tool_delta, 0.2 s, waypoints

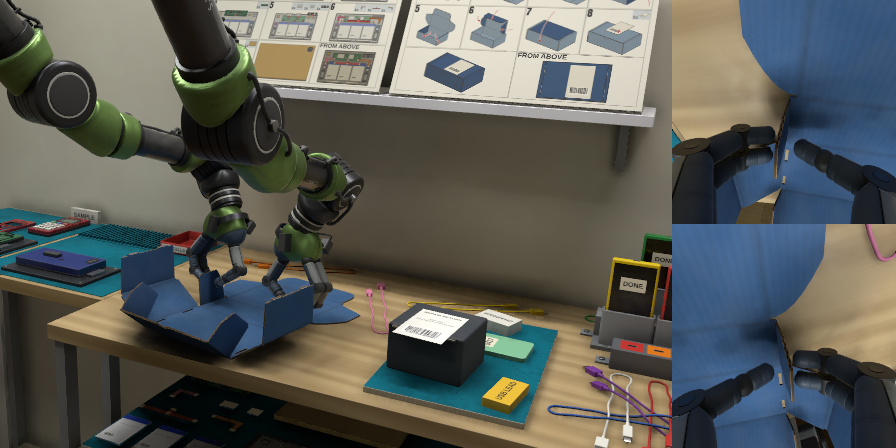R -51 451 1183, -1 97 -25, 82 -14 -56, 18, tips 0 -18 129, 12 17 131, -12 17 131. L -214 451 1302, -21 97 -11, 79 11 -60, 18, tips 0 18 130, 12 -17 131, -12 -18 131. Base. Camera 1308, 1 24 97, 100 -5 0

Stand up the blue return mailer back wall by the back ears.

R500500500500500500499t500501499i500499500m500501500 L500500500500500500499t500500500i500500499m500500500 B500500500
